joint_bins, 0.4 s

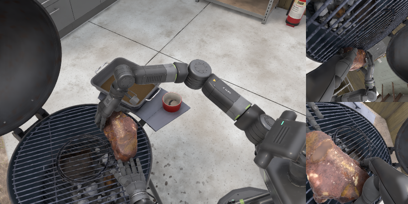R joints 136 55 -105 63 107 -74 -15, 665 -420 68, -14 -6 -99, 92 37 -15, 96, tips 11 -24 115, 19 110 122, 2 105 125, -13 101 121, -28 100 105. L joints 84 0 -43 74 92 -47 140, 648 -205 145, 12 -84 52, -6 52 85, 34, tips 55 -104 74, 26 -141 101, 4 -165 85, -18 -147 94, -39 -121 88. Torso joints 74. Camera 627 254 971, -12 -63 -77, -98 18 0

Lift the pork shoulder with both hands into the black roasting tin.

129 128 129 127 128 126 128 251 127 131 130 127 126 129 129 126 129 129 126 129 128 128 128 129 128 128 128 127 128 130 50 128 128 128 128 128 128 128 133 133 129 129 129 128 128 128 128
